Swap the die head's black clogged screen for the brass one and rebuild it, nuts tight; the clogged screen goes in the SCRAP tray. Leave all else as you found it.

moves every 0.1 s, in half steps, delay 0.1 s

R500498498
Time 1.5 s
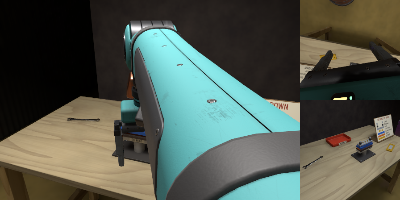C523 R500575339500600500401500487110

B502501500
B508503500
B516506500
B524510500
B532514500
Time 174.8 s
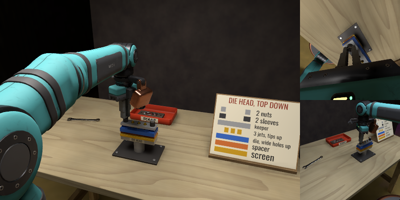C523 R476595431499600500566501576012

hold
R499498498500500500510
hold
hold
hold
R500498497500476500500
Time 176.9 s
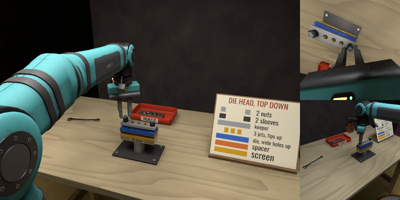C523 R476595431502600500412501452022

R500498500500360500500
R498498499500360500500
R499498498500360500500
R499498498501360502500
R499498498501370502500
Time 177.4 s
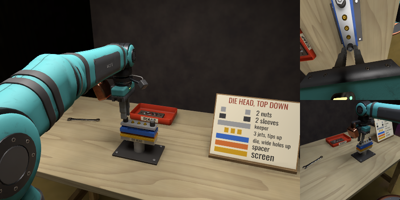C523 R476595432501600502493502400022

R500498498500410500500
R500498498500452500500
hold
hold
hold
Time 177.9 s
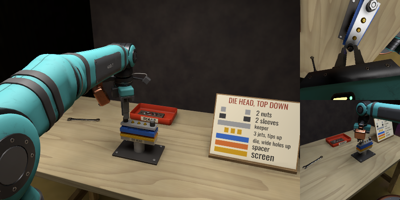C523 R476595432500600502533502406022

R499496497500502500478
hold
R499498497500500500500
hold
hold
R498498499500528500500
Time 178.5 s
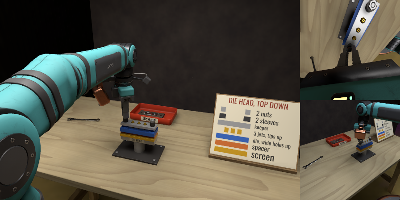C523 R476595431500600502533502405012

R498498499500570500500
R498498499500612500500
R500498500500632500500
R500498500500640500500
R500498500502640500500
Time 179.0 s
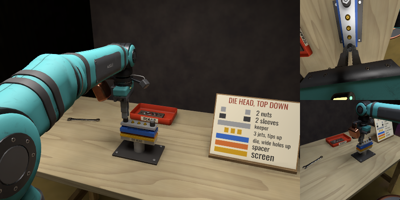C523 R476595431501600501465501406012

R500498500502642499500
R500498500502640499500
R500498500501642499500
R500498500501644498500
R500498500501646498500
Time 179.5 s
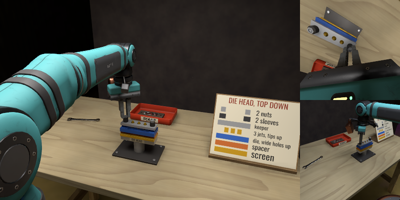C523 R476595431501600500402501479012

R500498500500648498500
R500498500500648498500
R500498500500648498500
R500498500499648498500
R502498499499648498500
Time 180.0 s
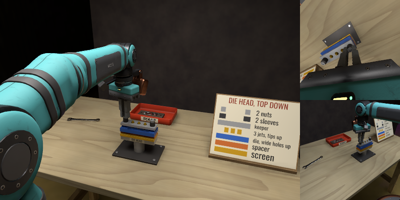C523 R476595431500600499433501574012

R501498499499648499500
R501498498498648499500
R501498498498648499500
R500498498498648500500
R500498498498634500500
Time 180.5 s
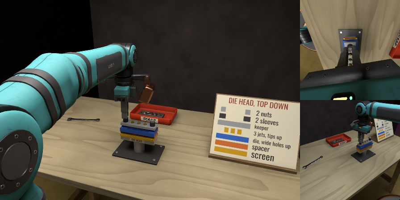C523 R476595431499600499531501595012

R499498498499592498500
hold
hold
R500498497
hold
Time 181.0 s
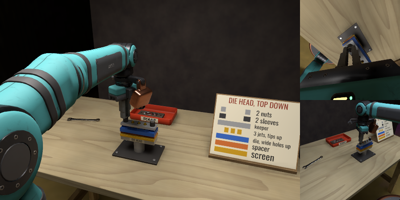C523 R476595432499600499566501575012

R500498497500500500510
hold
hold
R500498497500466500500
R500498497500422500500
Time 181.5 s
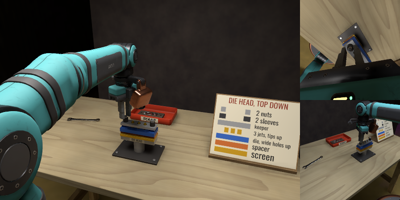C523 R476595431499600499564501577022

R500498497500380500500
R499498498500360500500
R499498498500354500500
R500498498500354500500
R500498498500354500500
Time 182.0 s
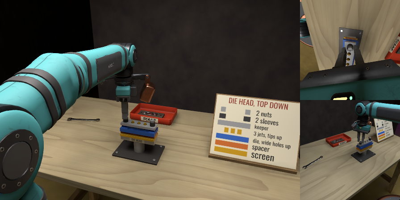C523 R476595431500600498476502597022

R500498498500354500500
R501498498500354500500
R500498497500354500500
R500496497500352500500
R499496498500352500500
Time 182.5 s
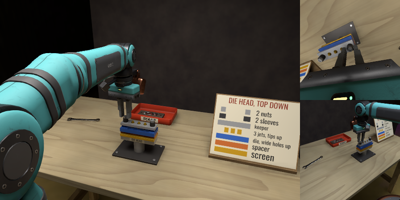C523 R476595431502600499404502528022

R500498500501354502500
R500498500500358502500
R500498498500360502500
R501498498500360500500
R499498497500360500500
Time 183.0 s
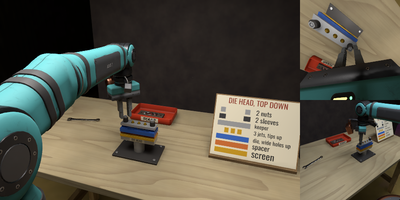C523 R476595432501600500426501433022

R499498499500360500500
R499498498500360500500
R499498498500360500500
R500498498500378500500
R500498498500418500500
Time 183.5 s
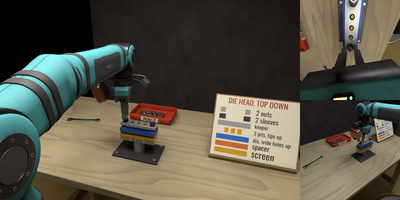C523 R476595432501600502516502401022

hold
hold
hold
hold
R501498498500500500478
hold
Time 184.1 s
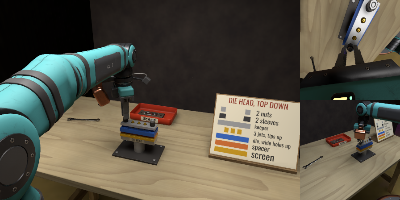C523 R476595432500600502532502405022

hold
hold
R498498499500504500500
R498498499500538500500
R500498500500582500500
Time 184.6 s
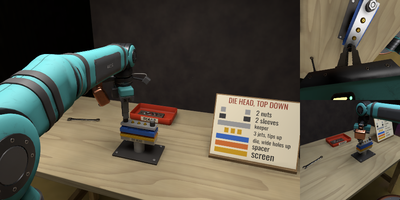C523 R476595431501600501529501404012

R500498500502620501500
R500498500502638500500
R500498500502644500500
R500498500502644500500
R500498500502646499500
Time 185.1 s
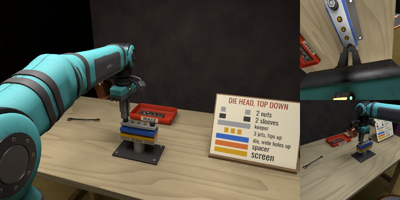C523 R476595431501600500441501419012

R500498500502646499500
R500498500501646499500
R501498498501644498500
R501498498501644498500
R500498498500646498500
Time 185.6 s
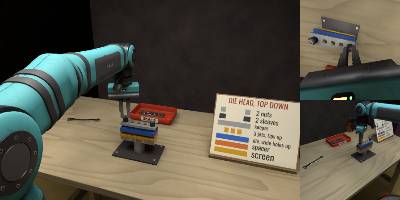C523 R476596431501600499400501508012

R500498498500646498500
R499498498499646498500
R499498498499644498500
R500498497499644498500
R501498498498644499500
